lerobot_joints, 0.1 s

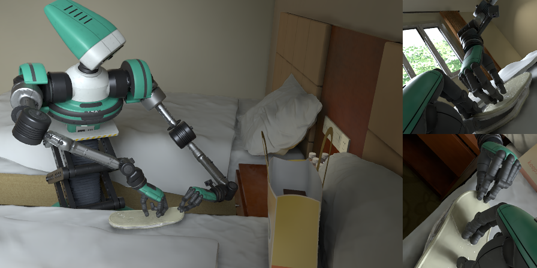R joints 105 12 -116 87 -105 29 -167, 509 116 31, -2 -4 -100, 32 94 -5, 25, tips 14 27 124, 24 68 126, 6 68 125, -10 40 66, -21 39 59. L joints 48 32 -22 43 132 -96 -114, 536 223 38, 7 -82 -56, -5 56 -83, 0, tips 15 -35 124, 23 -46 124, 6 -46 125, -10 -43 56, -22 -42 51. Torso joints 69. Camera 1709 -420 819, -81 49 -34, 50 86 5
{"right_j1.pos": 105.5, "right_j2.pos": 12.2, "right_j3.pos": -115.6, "right_j4.pos": 87.3, "right_j5.pos": -104.9, "right_j6.pos": 28.9, "right_j7.pos": -166.6, "right_grip.pos": 26, "right_thumb_x.pos": 14.5, "right_thumb_y.pos": 27.1, "right_thumb_z.pos": 124.2, "right_index_x.pos": 23.7, "right_index_y.pos": 67.5, "right_index_z.pos": 125.8, "right_middle_x.pos": 6.2, "right_middle_y.pos": 67.6, "right_middle_z.pos": 125.2, "right_ring_x.pos": -9.7, "right_ring_y.pos": 40.0, "right_ring_z.pos": 66.1, "right_little_x.pos": -21.3, "right_little_y.pos": 39.3, "right_little_z.pos": 59.4, "left_j1.pos": 47.8, "left_j2.pos": 32.4, "left_j3.pos": -21.8, "left_j4.pos": 43.5, "left_j5.pos": 131.7, "left_j6.pos": -96.5, "left_j7.pos": -114.0, "left_grip.pos": 0, "left_thumb_x.pos": 15.0, "left_thumb_y.pos": -34.8, "left_thumb_z.pos": 123.9, "left_index_x.pos": 23.4, "left_index_y.pos": -46.5, "left_index_z.pos": 124.4, "left_middle_x.pos": 6.4, "left_middle_y.pos": -46.1, "left_middle_z.pos": 124.8, "left_ring_x.pos": -9.8, "left_ring_y.pos": -42.7, "left_ring_z.pos": 55.6, "left_little_x.pos": -21.8, "left_little_y.pos": -42.0, "left_little_z.pos": 50.6, "t1.pos": 68.5}

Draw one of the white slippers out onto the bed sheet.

{"right_j1.pos": 105.4, "right_j2.pos": 12.2, "right_j3.pos": -115.8, "right_j4.pos": 87.1, "right_j5.pos": -104.6, "right_j6.pos": 29.2, "right_j7.pos": -166.9, "right_grip.pos": 25, "right_thumb_x.pos": 14.4, "right_thumb_y.pos": 25.9, "right_thumb_z.pos": 124.2, "right_index_x.pos": 22.9, "right_index_y.pos": 63.8, "right_index_z.pos": 124.8, "right_middle_x.pos": 6.2, "right_middle_y.pos": 64.7, "right_middle_z.pos": 125.2, "right_ring_x.pos": -9.7, "right_ring_y.pos": 40.0, "right_ring_z.pos": 66.2, "right_little_x.pos": -21.1, "right_little_y.pos": 39.3, "right_little_z.pos": 59.7, "left_j1.pos": 47.8, "left_j2.pos": 32.5, "left_j3.pos": -21.8, "left_j4.pos": 43.5, "left_j5.pos": 131.7, "left_j6.pos": -96.5, "left_j7.pos": -114.0, "left_grip.pos": 0, "left_thumb_x.pos": 20.0, "left_thumb_y.pos": -74.1, "left_thumb_z.pos": 103.0, "left_index_x.pos": 16.7, "left_index_y.pos": -28.3, "left_index_z.pos": 114.4, "left_middle_x.pos": 3.0, "left_middle_y.pos": -28.2, "left_middle_z.pos": 112.0, "left_ring_x.pos": -10.2, "left_ring_y.pos": -42.1, "left_ring_z.pos": 56.1, "left_little_x.pos": -21.4, "left_little_y.pos": -41.7, "left_little_z.pos": 50.8, "t1.pos": 68.4}
